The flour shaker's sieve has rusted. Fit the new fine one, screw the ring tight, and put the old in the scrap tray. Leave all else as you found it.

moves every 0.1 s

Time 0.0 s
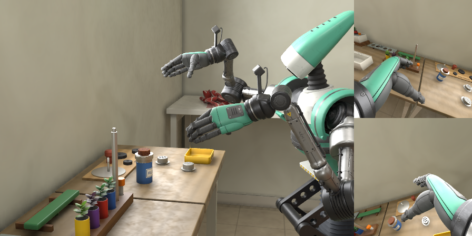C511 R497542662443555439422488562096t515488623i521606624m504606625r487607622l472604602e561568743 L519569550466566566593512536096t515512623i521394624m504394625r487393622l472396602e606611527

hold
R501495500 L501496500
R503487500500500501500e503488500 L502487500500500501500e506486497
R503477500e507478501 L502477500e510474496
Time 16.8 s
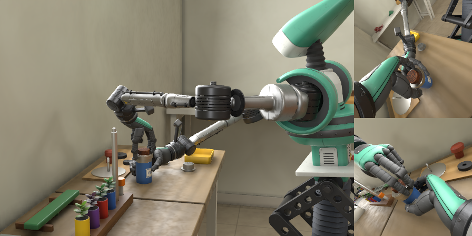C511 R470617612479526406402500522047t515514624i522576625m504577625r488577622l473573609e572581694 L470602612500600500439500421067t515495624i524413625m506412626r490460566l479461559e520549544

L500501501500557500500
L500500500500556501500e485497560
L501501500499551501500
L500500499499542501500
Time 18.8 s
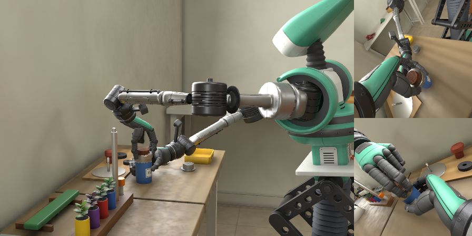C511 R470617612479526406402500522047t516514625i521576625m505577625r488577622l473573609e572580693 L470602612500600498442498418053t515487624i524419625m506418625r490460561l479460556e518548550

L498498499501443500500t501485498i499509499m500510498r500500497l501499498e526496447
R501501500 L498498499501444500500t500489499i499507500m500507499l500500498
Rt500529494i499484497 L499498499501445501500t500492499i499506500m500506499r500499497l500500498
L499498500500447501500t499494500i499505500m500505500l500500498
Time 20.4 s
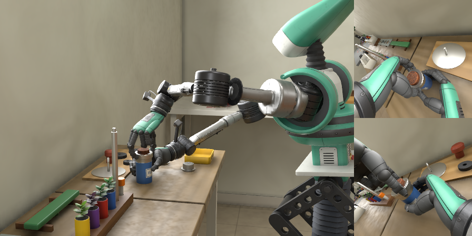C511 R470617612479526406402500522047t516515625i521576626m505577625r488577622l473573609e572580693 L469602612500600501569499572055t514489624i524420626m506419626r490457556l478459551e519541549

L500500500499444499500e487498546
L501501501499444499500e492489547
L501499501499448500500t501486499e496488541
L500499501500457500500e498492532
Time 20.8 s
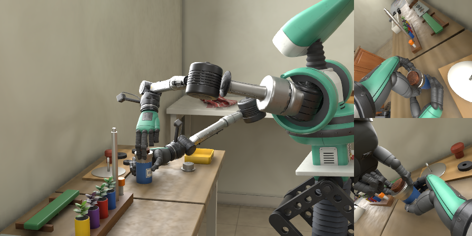C511 R470617612479526406402500522047t515514625i521576626m505577625r488577622l473573609e572580693 L470602612499600500500500600055t514489624i524419625m506419626r490457556l478459551e516538567

L500500500500471500500e499496521
L500499500500486500500t501486499i500507500m500507499
hold
Lt501485498
Lm500508498
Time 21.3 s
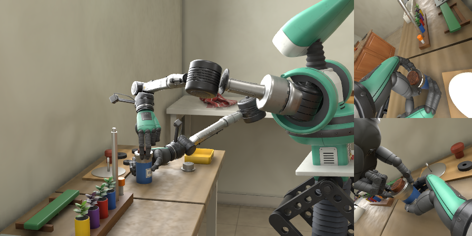C511 R470617612479526406402500522047t515514625i521576626m504577625r488577622l473573609e572580693 L470601612499600500481500598054t514488624i524419626m506418626r490457556l478459551e516537572

Lt501493499i499504499m500504499
L500500500501501500500t500501500i500501500m500501500
L500500500501502500500i500499500m500499500
L500499500500502500500t500501500i500498500m500498500
L499500500500509500500t500502500i500498500m500498500
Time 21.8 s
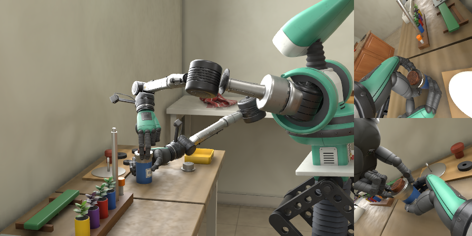C511 R470617612479526406402500522047t515515625i521576626m504577625r488577622l473573609e572580693 L470601612499600501483499599058t515490624i524417625m506417626r490457556l478459551e516537572

L499500500500521500500t500503500i500497500m500497500
L500500499500535500500t500504500i500495500m500496500r500502503l500501502e504490481
L500499499500546501500i500496500r500501503l500502505
L500499499501553501500t500501500r500502506e510488462
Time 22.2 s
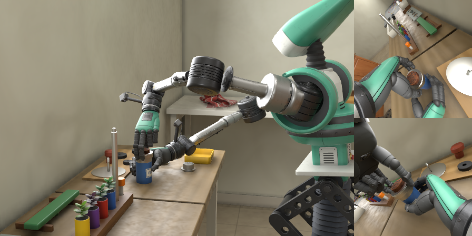C511 R470617612479526406402500522047t515514625i521576626m504577625r488577622l473573609e572580693 L469601612500600501528500596066t515494624i524413625m506413626r490458558l478460553e517534564

L500499500501556500500
L501500500500556500500l501500502
L500499500500556501500r500500502e515513450
L500499499500556501500r500500502l500500502
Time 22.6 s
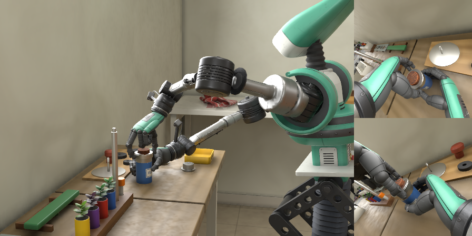C511 R470617612479526406402500522047t515514625i521576626m505577625r488577622l473573609e572580694 L470601612501600501588499547066t514494624i524412625m506412626r490459563l479461557e522534546

L499499499501556500500r500500502l500500502
L500500499501555500500r500500502e523516459
L499500499501554501500l501500501
L499500499501552501500r500501501
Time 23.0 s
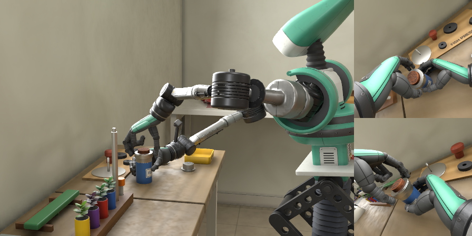C511 R470617612479526406402500522047t515515625i521576626m504577625r488577622l473573609e572580693 L470601612501600500595499470066t514494624i524412625m506412626r490459565l479461559e531541529

L498500499501548500500r500501501
L499500499501546500500
L499500499501545500500
L498499499501544500500
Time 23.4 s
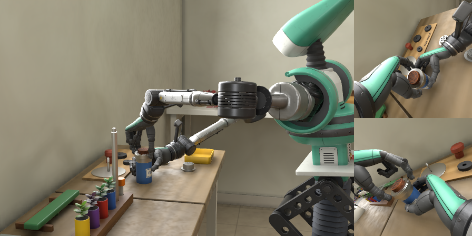C511 R470617612479526406402500522047t515514625i521576626m504577625r488577622l473573609e572580693 L470602612500600499556499417066t514494624i524412625m506412626r490460566l479461559e533545525

L499500500500546500500e487511515
L499501500500550500500
L500502500500553499500
L500499501501555500500e475499540
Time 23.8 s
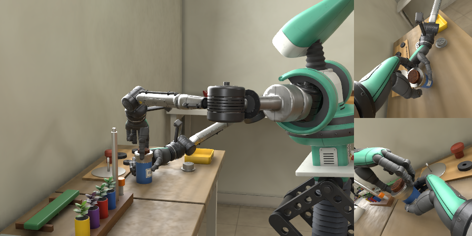C511 R470617612479526406402500522047t515514625i521576626m505577625r488577622l473573609e572581694 L470602612501600498490499400066t514494624i524412625m506412626r490460566l479461559e526548534

Re500500498 L501500501501556500500
L501500501500557500500
L501502500499557500500
L500501501500557501500e484499559
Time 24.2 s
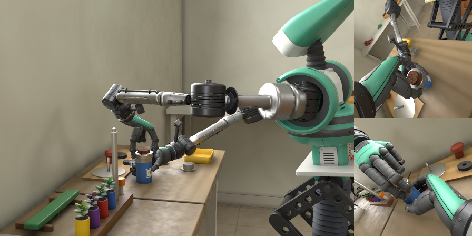C511 R470617612479526406402500522047t515514625i521576626m505577625r488577622l473573609e573581693 L470601612500600500422500438066t514494624i524412625m506412626r490460566l479461559e517549554

L500501500500553500500
L500499500499545501500
L500500499498533501500
L500500499498517501500
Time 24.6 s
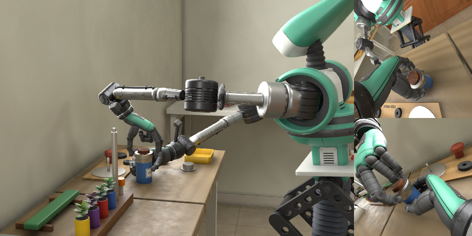C511 R470617612479526406402500522047t515514625i521576626m505577625r488577622l473573609e573581693 L470601613500600501400500497066t514494624i524412625m506412626r490460566l479461559e514549572

hold
L500500499499501500500
hold
hold
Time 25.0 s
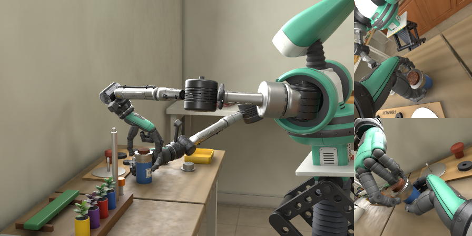C511 R470617612479526406402500522047t515514625i521576626m505577625r488577622l473573609e573581693 L470601612500600499400500502066t514494624i524412625m506412626r490460566l479461559e514549573

L499500500500499500500t501495500i500504500m500505500
L499500499501498500500i500505500
L500500499501498500500t500495500m500505500
L500500499500496500500t500495500i500505500m500504500
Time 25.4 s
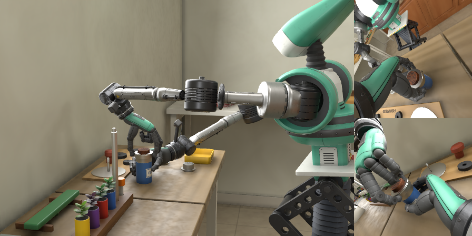C511 R470617612479526406402500522047t515514625i521576626m505577625r488577622l473573609e573581693 L470601612500600500400500500058t515490624i524417625m506417626r490460566l479461559e514549572

L500500500500486500500t501487499i499506500m500506499r500500499l500500499e500496491
L500500500500473500500t502473496i499512499m500513497r500500497l500500498
L499499500500458500500t503465493i498515498m500517496l500500497
L499499499500449500500t502471494i499514498m500515496r500500497
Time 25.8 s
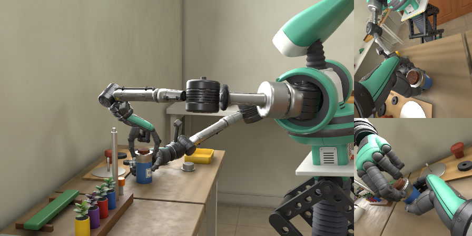C511 R470617612479526406402500522047t515514625i521576626m505577625r488577622l473573609e573580693 L470602612499600499410499457053t515487624i524419626m506418625r490460563l479461557e515548564

L499498499500444500500t502474495m500514497r500500497l501499498e515496442
L499498499501443500500t501479497i499511499m500512498r500500497l501499498
L499498499501443500500t501484498i498509499m500510498r500500497l501499498
L499498499501444500500t500488499i498507500m500508499r500500497l500500498e527496450
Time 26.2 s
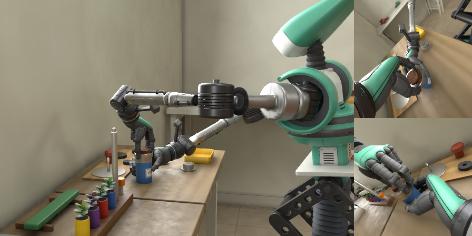C511 R470617612479526406402500522047t515515625i521576626m505577625r488577622l473573609e573581693 L470602612500600499468499405054t515487625i524418625m506418625r490460560l479460554e522548541

L498498499500445500500t500491499i499505500m500506499l500500498
L499498499500446501500t500493499i499504499r500499498l500500498
L499499500500449501500t500492499i499505499l500499498
Rt499529493m500490498r499496499 L499498500501452501500t499489499i499507500m500508499
